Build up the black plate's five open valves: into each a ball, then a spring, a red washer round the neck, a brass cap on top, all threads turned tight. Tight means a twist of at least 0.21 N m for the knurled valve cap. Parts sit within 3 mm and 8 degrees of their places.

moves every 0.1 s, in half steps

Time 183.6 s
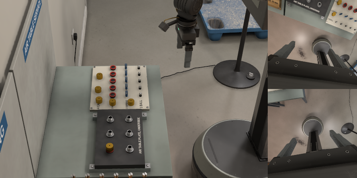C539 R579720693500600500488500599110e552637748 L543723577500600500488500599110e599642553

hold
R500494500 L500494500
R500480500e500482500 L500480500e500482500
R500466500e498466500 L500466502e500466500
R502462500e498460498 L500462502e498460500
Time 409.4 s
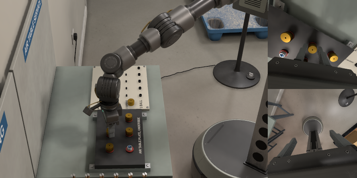C539 R606713747500600500561500579110e626630804 L477793552500600500464500593036e528707596

L500500500500384500500
L500498500500392500500
L500500500500432500500
hold
L502500500500496500500
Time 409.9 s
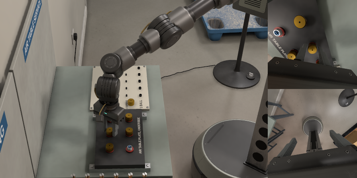C539 R606713747500600500561500579110e626630804 L477793552500600500417500555036e528709597

L502498500
hold
hold
hold
L500500500500524500485
L500500500500550500500
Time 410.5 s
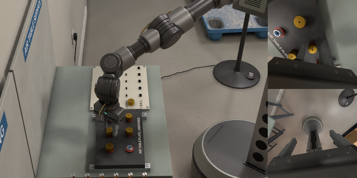C539 R606713747500600500561500579110e626630804 L477793552500600500420500560034e527709597

L500500500500580500500e502482488
L500498500500602500500
L500498500500612500500
L500498500500614500492
L500498500500616500500
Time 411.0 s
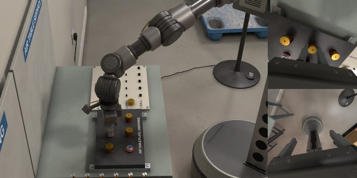C539 R606713747500600500561500579110e626630804 L477793552500600500497500600028e528703594

L502500500500614500500
L502500500500614500500e500494496
L502500500500614500500
L502500500500614500500e500502500
L502500500500616500500e500502500
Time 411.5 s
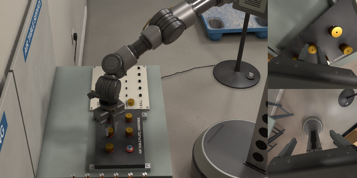C539 R606713747500600500561500579110e626630804 L477793552500600500585500553028e528701592

L502500500500614500500e500504502
L502500500500614500500e498502502
L502500500500612500500e498502502
L502500500500614500500e500500500
L502500500500614500500e500498498
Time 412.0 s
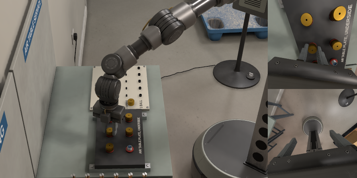C539 R606713747500600500561500579110e626630804 L477793552500600500589500454028e528701592

L502500500500616500500e500498498
L502500500500614500500e500500500
L502500500500614500500e500500500
L502500500500614500500e500500500
L502500500500616500500e500500500
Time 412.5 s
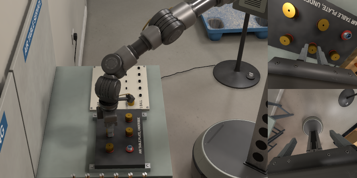C539 R606713747500600500561500579110e626630804 L477793552500600500505500400028e528701592

L502500500500616500500e500500500
L502500500500616500500e498502502
L502500500500616500500e500502500
L502500500500614500500e500500500
L502498500500614500500
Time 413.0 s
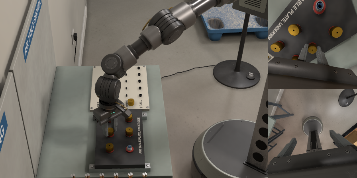C539 R606713747500600500561500579110e626630804 L477793552500600500416500446028e528701592

L502498500500608500500
L502498500500568500500
L502498500500526500500
hold
hold
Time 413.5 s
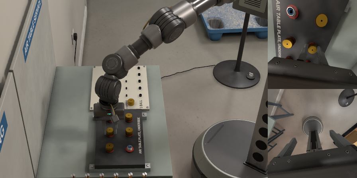C539 R606713747500600500561500579110e626630804 L477793552500600500400500495028e529698591

L502498500500476500510
L502498500500450500508
L502498500500420500500
L498500502500398500500e498530516
L498500500500388500500
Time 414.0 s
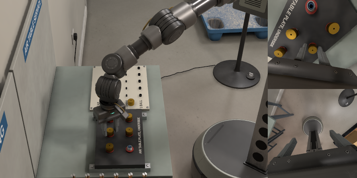C539 R606713747500600500561500579110e626630804 L477793552500600500417500444036e528702593

L500500500500388500500
L500500500500386500500
L502500502500386500500e498516512
L500500502500384500500e500502502
L500498500500384500500
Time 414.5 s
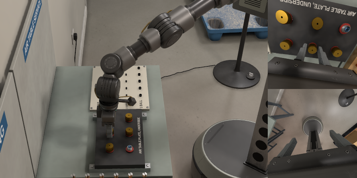C539 R606713747500600500561500579110e626630804 L477793552500600500506500400036e528707596

L500500500500386500500e498496500
L500500500500386500500
L500498500500386500500e500500500
L502500500500386500500e500496498
L502500500500384500500e500498498
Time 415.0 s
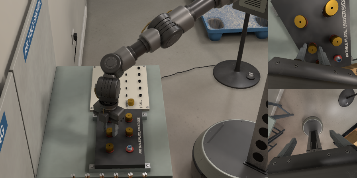C539 R606713747500600500561500579110e626630804 L477793552500600500589500455036e528707596

L500500500500386500500e500500500
L500498500500386500500e498498502
L500498500500384500500e500498500
L500500500500386500500e500500500
L500500500500394500500e500502500
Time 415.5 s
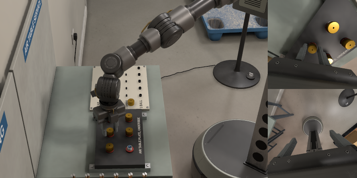C539 R606713747500600500561500579110e626630804 L477793552500600500584500555036e528707596

L500500500500432500500
L500498500500474500500
hold
hold
L502500502500524500485
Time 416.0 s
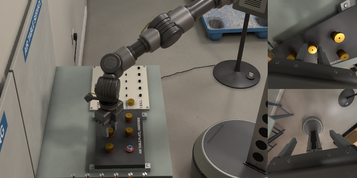C539 R606713747500600500561500579110e626630804 L477793552500600500563500577036e528708596

L502500502500550500500
L500500500500580500500
L500498498500602500500
L500498500500612500500
L500500500500614500500
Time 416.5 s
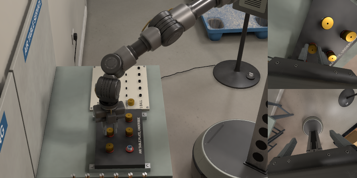C539 R606713747500600500561500579110e626630804 L477793552500600500599500514028e528703593

L500500500500614500492e502486492
L500500500500614500500e500494498
L500500500500616500500e500500500
L500500500500614500500e500500500
L500500500500614500500e500500500
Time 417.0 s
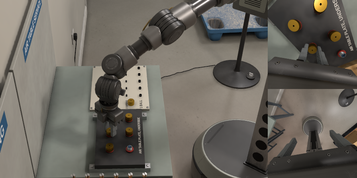C539 R606713747500600500561500579110e626630804 L477793552500600500562500422028e529701592

L500500500500616500500e500500500
L500500500500614500500e498502502
L500500500500614500500e500500500
L500500500500614500500e500500500
L500500500500490500500e500500500
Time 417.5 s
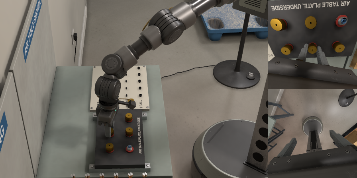C539 R606713747500600500561500579110e626630804 L477793552500600500464500407029e528701592

hold
hold
hold
hold
L502500500500500500516
hold
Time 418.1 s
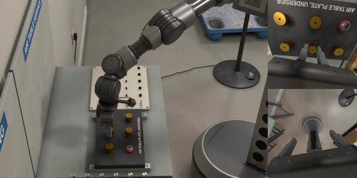C539 R606713747500600500561500579110e626630804 L477793552500600500489500401028e528701592

Le498506504
L500498500
hold
L500486502500494500500
L500474502500484500500e496484500
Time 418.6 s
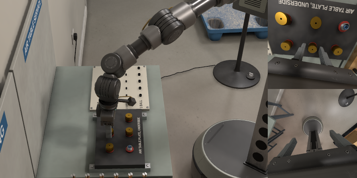C539 R606713747500600500561500579110e626630804 L477792552500600500492500400044e528701592

L506470514500462500500e498470492
L514478532500438500500
L525490558500424498500
L533494580500420498500
L539494596500418500500
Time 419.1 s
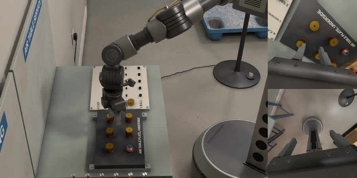C539 R606713747500600500561500579110e626630804 L482788566500600500550500413044e533690583

L541494602500414500500
L543498608500412500500
L543500610500412500500
L543504608502410498500
L541506602502412498500
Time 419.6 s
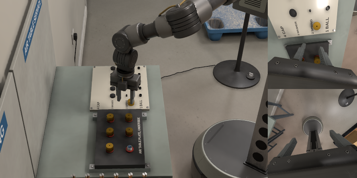C539 R606713747500600500561500579110e626630804 L492787594500600500597500476044e541685575

L535518586502412498500
L525532564500416500500
L516538538500432500500
L508536520502454500500
L504524504502476498500
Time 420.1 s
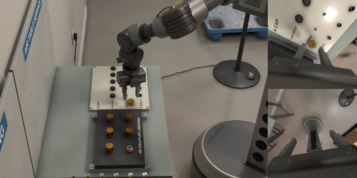C539 R606713747500600500561500579110e626630804 L497795606500600500594500534044e537687579

L502510500
hold
hold
L500514500
L498530500
